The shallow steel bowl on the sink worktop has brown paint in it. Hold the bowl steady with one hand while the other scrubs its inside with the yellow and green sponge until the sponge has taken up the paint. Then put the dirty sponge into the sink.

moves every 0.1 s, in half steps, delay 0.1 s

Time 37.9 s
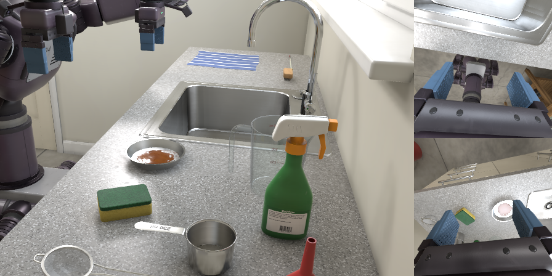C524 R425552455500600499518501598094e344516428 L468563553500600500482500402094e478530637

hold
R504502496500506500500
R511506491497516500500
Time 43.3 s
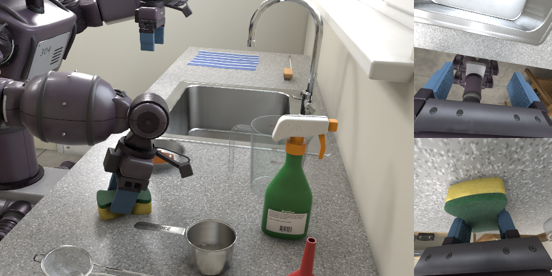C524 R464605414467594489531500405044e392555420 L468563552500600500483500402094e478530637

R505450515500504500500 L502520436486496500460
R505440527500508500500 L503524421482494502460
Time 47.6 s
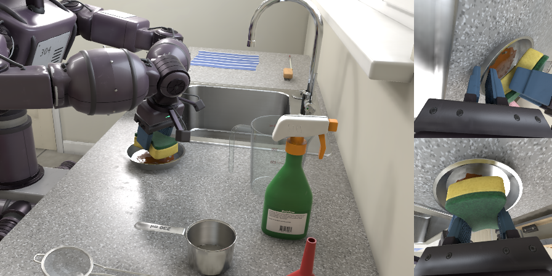C524 R474598467476594525428500430044e405555424 L478608482500582443500443418013e474569595

L500500500500500500497
hold
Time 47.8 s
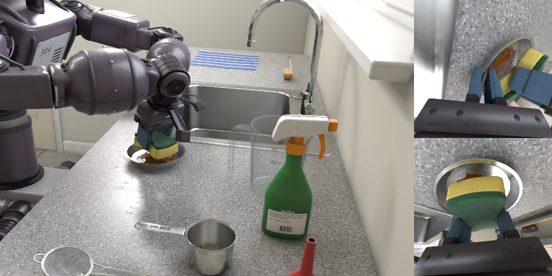C524 R474598467476594525428500430044e405555424 L478608482500582443500443418009e474569595

hold
hold
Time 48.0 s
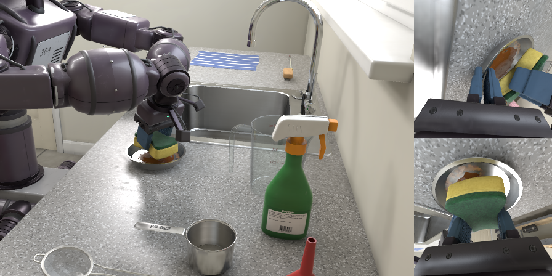C524 R474597467476594525428500430044e405555424 L478607482500582443499443418007e474569595

hold
hold
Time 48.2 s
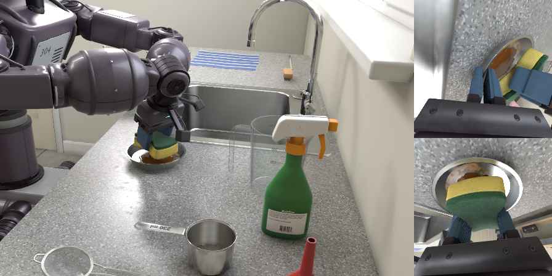C524 R474598467476594525428500430044e405555424 L478608482500582443499443418007e475569595

hold
R499508501
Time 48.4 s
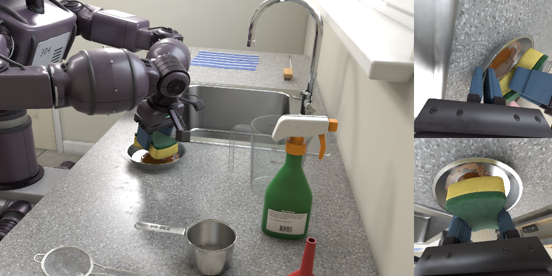C524 R474598467476594525428500430044e405555424 L478608482500582443499443418007e475569595

R500518503
R502526504
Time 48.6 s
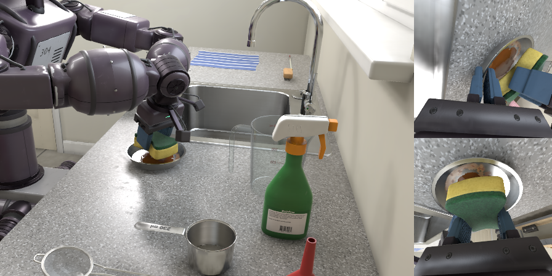C524 R474598467476594525428500430044e405555424 L478608482500582443499443418007e475569595

R503530506
R502530507
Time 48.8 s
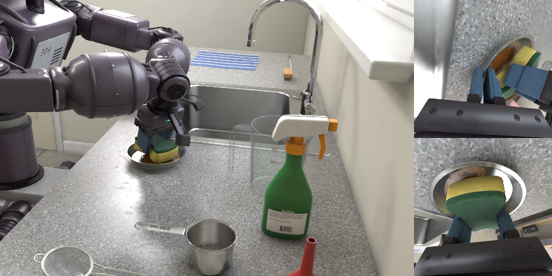C524 R474601468476594525428500430044e405556424 L478608482500582443499443418007e475569595

R500522506
R490512507
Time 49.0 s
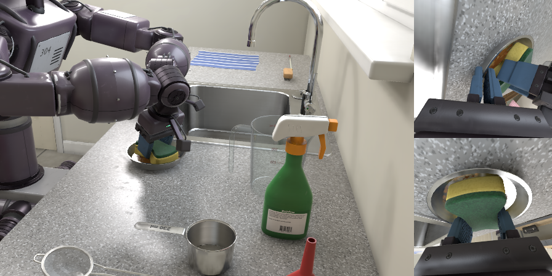C524 R475604468476594525428500430044e405557425 L478608482500582443499443418007e475569595

R479508508
R473506500
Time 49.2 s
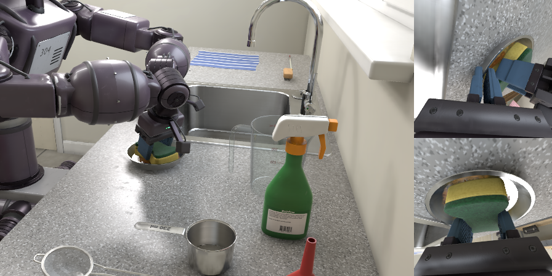C524 R474605469476594525428500430044e405558424 L478608482501582443499443418007e474569595

R474506490
R492506485e490490496
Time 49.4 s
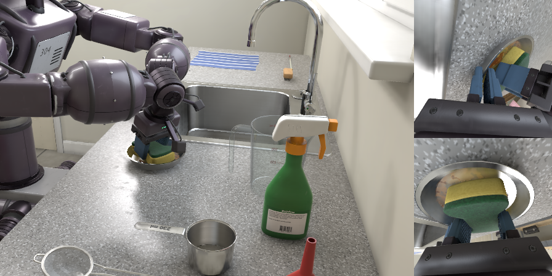C524 R472605469477594525428501430044e403557423 L477608482500582443499443418007e475569595

R514506485
R534504490
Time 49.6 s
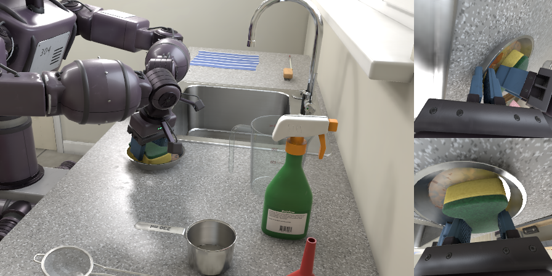C524 R470605468477594525428501430044e402556423 L477608482500582443499443418007e474569595

R544506497499502501500
R541504506499514501500
